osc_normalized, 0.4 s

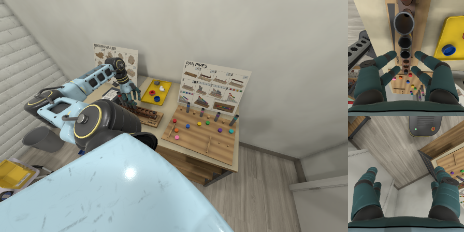R 365 -262 407, 0 0 -100, 0 100 0, 112, tips 19 -66 131, 19 66 131, -19 66 131, -19 -66 131. L 217 605 151, 9 -19 -98, 84 54 -3, 35, tips 18 25 131, 19 -27 131, -19 -20 130, -19 20 130. Base. Head 52 53. Camera 97 60 659, 37 48 -80, 79 -61 0

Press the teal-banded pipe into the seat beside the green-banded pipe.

[0.000, 0.000, 0.000, 0.000, 0.000, 0.000, -1.00, 0.000, 0.000, 0.000, 0.000, 0.000, 0.000, 0.000, 0.000, 0.000, 0.000, 0.000, 0.000, 0.260, -0.262, 0.181, -0.006, -0.014, 0.057, 0.38, 0.000, 0.000, 0.000, 0.000, 0.000, 0.000, 0.000, -0.009, 0.003, 0.000, 0.007, -0.001, 0.000, 0.000, 0.000, 0.000, 0.000]
